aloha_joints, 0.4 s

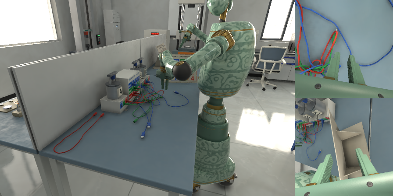R joints -15 68 51 106 -111 121 141, 353 -458 314, 35 55 -75, 26 -83 -49, 50. L joints 57 52 -68 124 105 -114 1, 364 204 100, -1 -5 -100, -97 24 -1, 18. Torso joints 385. Base. Camera 148 1288 499, 27 -87 -40, -95 -30 1
[1.000, 0.900, -1.184, 2.169, 1.841, -1.983, 0.010, 0.16, -0.259, 1.186, 0.897, 1.857, -1.939, 2.107, 2.462, 0.46, 0.385, 0.000, 0.000, 0.000]

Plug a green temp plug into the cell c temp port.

[0.931, 0.849, -1.190, 2.148, 1.754, -1.992, 0.028, 0.16, -0.259, 1.184, 0.893, 1.855, -1.939, 2.104, 2.460, 0.46, 0.386, 0.000, 0.000, 0.000]
